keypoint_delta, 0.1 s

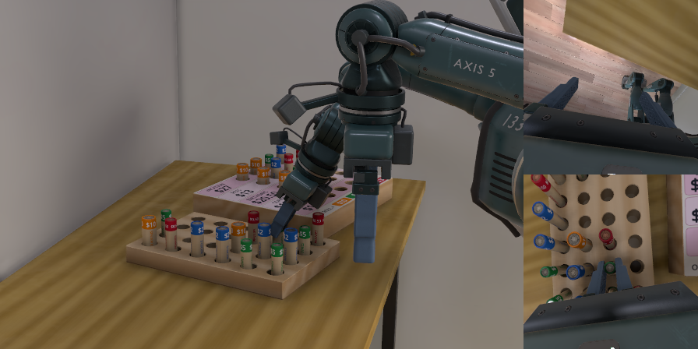R 31 517 1430, -45 88 18, 37 0 93, 17. L 111 318 873, 0 100 0, 13 0 99, 110. Base. Camera 583, 0 28 96, 100 0 0

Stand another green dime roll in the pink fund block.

R500489500506500516494500484 L500500500 B500500500
